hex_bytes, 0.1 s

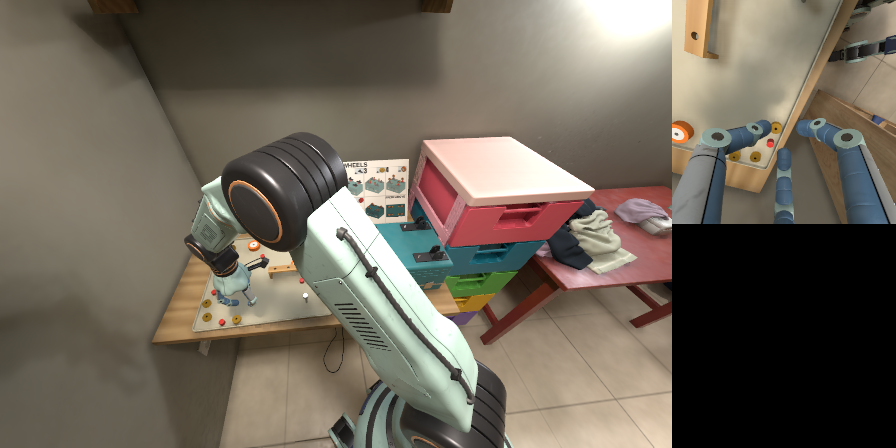R -273 621 330, 2 100 -1, -3 -1 -100, 33, tips 0 -25 146, 21 13 147, -21 12 146. Base. Camera 757, 0 69 72, 100 0 0

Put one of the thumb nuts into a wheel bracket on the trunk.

75981D8E27ED803755C32800800800800800800800800800800800800
